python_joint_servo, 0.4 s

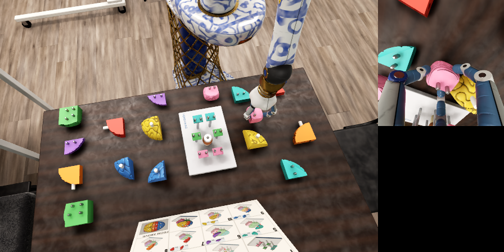R joints 0 46 -7 112 14 22 -1, 479 -45 804, 0 0 -100, 95 -30 0, 50, tips 0 -31 146, 30 17 146, -28 16 146. Torso joints 572. Base. Camera 718 -415 1566, -36 14 -92, 43 90 -3
arm.servo_j([0.006, 0.800, -0.124, 1.961, 0.242, 0.392, -0.011])
arm.gripper.move(0.050)
arm.move_thumb(0.000, -0.031, 0.146)
arm.move_index(0.030, 0.017, 0.146)
arm.move_middle(-0.028, 0.016, 0.146)
torso.move(0.572)
base.move(0.000, 0.000, 0.000)

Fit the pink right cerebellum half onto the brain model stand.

arm.servo_j([-0.002, 0.748, -0.290, 1.855, 0.363, 0.586, 0.222])
arm.gripper.move(0.035)
arm.move_thumb(0.000, -0.017, 0.141)
arm.move_index(0.009, 0.006, 0.138)
arm.move_middle(-0.008, 0.004, 0.137)
torso.move(0.573)
